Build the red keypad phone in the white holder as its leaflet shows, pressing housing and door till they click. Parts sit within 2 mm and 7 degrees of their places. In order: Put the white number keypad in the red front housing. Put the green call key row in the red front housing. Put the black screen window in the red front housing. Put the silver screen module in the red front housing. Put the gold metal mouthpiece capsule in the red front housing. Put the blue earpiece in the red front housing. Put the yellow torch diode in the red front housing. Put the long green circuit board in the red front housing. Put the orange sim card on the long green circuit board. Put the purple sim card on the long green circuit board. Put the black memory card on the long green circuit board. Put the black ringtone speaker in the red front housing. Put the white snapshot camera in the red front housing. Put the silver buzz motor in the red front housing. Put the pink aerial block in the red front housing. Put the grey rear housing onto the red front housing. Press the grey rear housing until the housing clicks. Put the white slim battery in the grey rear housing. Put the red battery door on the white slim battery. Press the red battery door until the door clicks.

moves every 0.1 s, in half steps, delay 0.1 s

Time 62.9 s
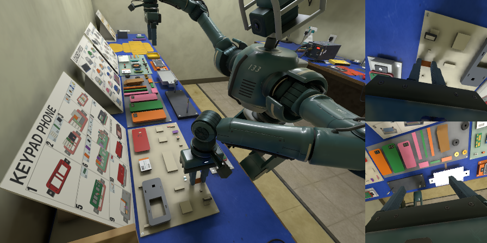C536 R464555484500600501469499595110e521521530 L519620332499600501405500468025e586552301

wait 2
L498496501
L500492503
L500492503
L500496503
L498498504
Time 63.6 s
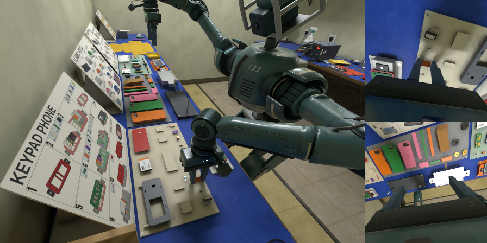C536 R464555484500600501469499595110e521521530 L519619333499600501405500468025e586551302

hold
L500502503
L498506504
L498506504
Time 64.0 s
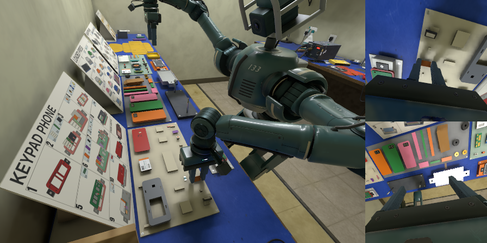C536 R464555484500600501469499595110e521521530 L518619333499600501405500468025e585551302

L498506504500500500496
L498508504500500500509
L498508504
L500508503
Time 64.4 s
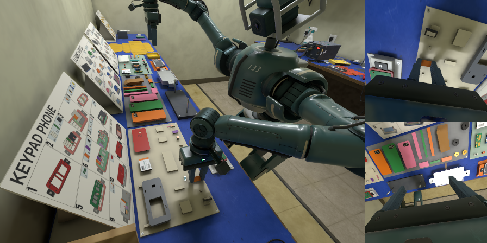C536 R464555484500600501469499595110e521521530 L518620334499600501405499468025e584551302

L501504502500500500510
L500502500500500500506
hold
hold
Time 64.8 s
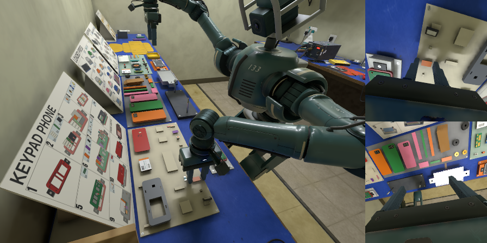C536 R464555484500600501469499595110e521521530 L518621335499600501405500468034e584551302

hold
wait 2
L500498497500500500497
L500498497500500500496
hold
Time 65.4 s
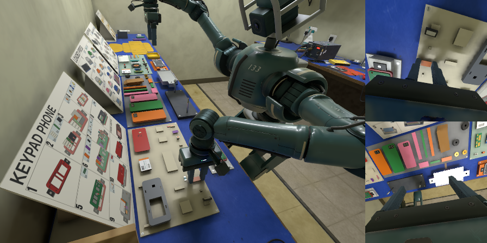C536 R464555484500600501469499595110e521521530 L518621334499600501405500468027e584551302

L500500500500500500497
hold
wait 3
L500490500
L502478503
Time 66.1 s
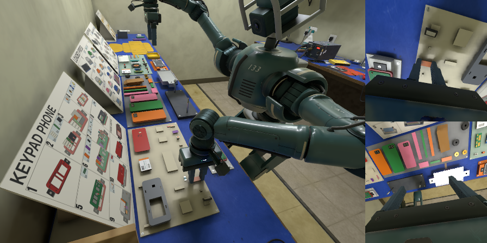C536 R464555484500600501469499595110e521521530 L518621334499600501405500468025e584551302

L514470517
L527470532
L542478549
L553488561e519490499
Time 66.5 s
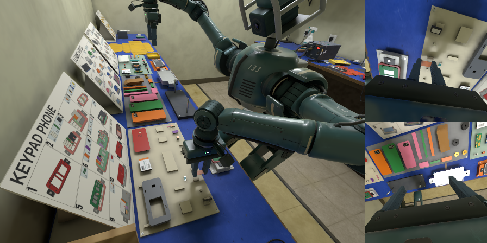C536 R464555484500600501469499595110e521521530 L520616337499600501405500468025e586550302

L558494564502502499500
L557496563
L548502554
L534506542
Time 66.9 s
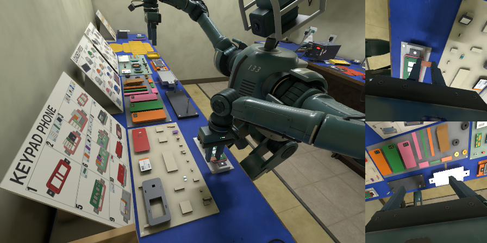C536 R464555484500600501469499595110e521522530 L531613349499600501405500469025e589549302

L519512523
L507516507
L500512500
hold
